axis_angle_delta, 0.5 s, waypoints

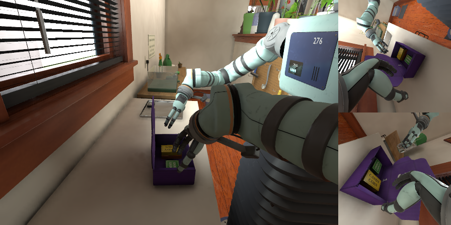R 464 -84 113, 40 5 -92, 22 96 15, 50, tips 13 8 105, 18 70 105, 3 71 105. L 428 187 156, 42 5 -90, -11 99 1, 54, tips 12 -6 104, 18 -73 105, 3 -72 105. Base. Camera 433 537 424, 6 -92 -40, -100 -8 2

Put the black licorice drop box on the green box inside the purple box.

right position: 2.2 -11.7 0.2; rotation: 0.39 0.04 -0.92 34.0; thumb: 0.0 0.0 0.0; index: 0.0 0.0 0.0; middle: 0.0 0.0 0.0
left position: 0.0 0.0 0.0; gripper: 5.4; thumb: 0.0 0.1 0.0; index: 0.0 0.0 0.0; middle: 0.0 0.0 0.0
base: 0.0 0.0 0.0
